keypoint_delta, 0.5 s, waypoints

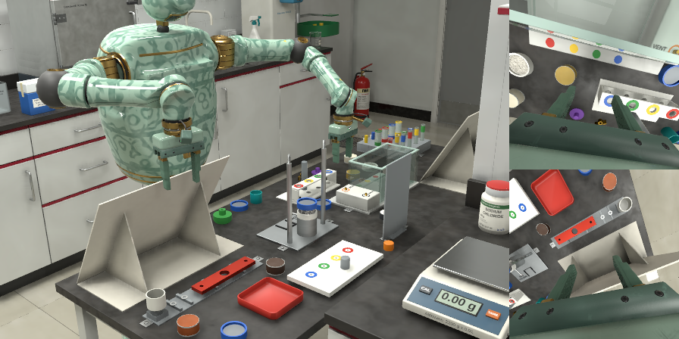R -188 517 1324, 0 100 0, -83 0 -56, 67. L 286 689 1958, 0 100 0, -67 0 -75, 67. Base. Camera 794, -1 35 94, 100 3 0

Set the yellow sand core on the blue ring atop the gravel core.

R500500499 L543528554502501500503499500 B500500500
